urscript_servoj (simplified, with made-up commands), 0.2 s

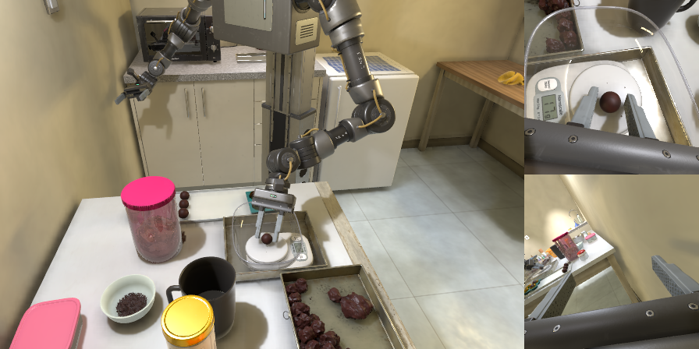R joints -33 52 -3 68 -1 65 -128, 317 -545 155, 82 57 -7, 54 -81 -23, 110. L joints -1 36 -30 97 15 -56 -128, 494 409 66, 62 28 -74, 41 -91 0, 38. Torso joints 890. Base. Camera 1024 855 711, -63 -55 -54, -66 75 1
right: servoj([-0.5762, 0.9105, -0.0457, 1.1927, -0.0159, 1.1335, -2.2348])
right: rq_move(0)
left: servoj([-0.0195, 0.6245, -0.5292, 1.7007, 0.2615, -0.9752, -2.2324])
left: rq_move(166)
set_torso([0.890])
set_base([0.000, 0.000, 0.0000])

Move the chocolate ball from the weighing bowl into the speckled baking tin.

left: rq_move(173)
set_base([0.000, 0.000, 0.0003])
